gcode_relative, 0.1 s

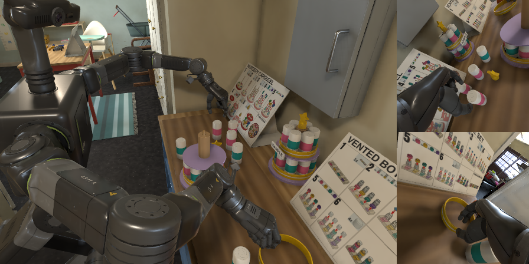R 534 -336 66, 13 -11 -98, 76 -63 17, 19, tips 15 30 125, 23 64 126, 6 64 126, -10 40 66, -21 39 60. L 594 249 149, 0 0 -100, -71 71 0, 36, tips 15 -12 125, 15 -81 125, 7 -44 75, -10 -40 66, -22 -39 59. Base. Camera 277 -700 675, 20 82 -53, 97 -24 -2

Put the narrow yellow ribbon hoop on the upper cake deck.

T1 G91 G1 X0.2 Y-0.1 Z-7.6 A0.0 B0.0 C0.0 S18.2
T1 M100 (thumb) 0.0 1.9 0.0
T1 M100 (index) 0.1 -1.5 -0.3
T1 M100 (middle) 0.0 -1.6 0.0
